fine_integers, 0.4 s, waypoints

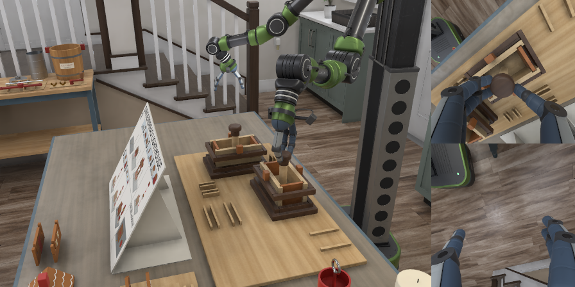R 569 -398 -15, 0 0 -100, 100 0 0, 126, tips 0 -75 146, 12 74 147, -12 74 147. L 482 723 160, -2 -3 -100, 50 87 -4, 31, tips 0 24 144, 12 -25 146, -12 -23 146. Base. Camera 680 1739 699, -1 -90 -44, -100 3 -4
56885,-39832,-1494,-22211,-22208,46,12610,0,-7485,14559,1152,7363,14674,-1152,7363,14674,48218,72279,16019,-8027,-30238,553,3127,0,2441,14418,1152,-2517,14621,-1152,-2275,14579,0,0,0

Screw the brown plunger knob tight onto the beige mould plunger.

56871,-39798,-1486,-22217,-22214,41,12610,0,-7483,14560,1151,7361,14675,-1152,7361,14675,48173,72419,16235,-1579,-31387,655,3589,0,2687,14444,1151,-2825,14637,-1152,-2591,14587,-14,5,1
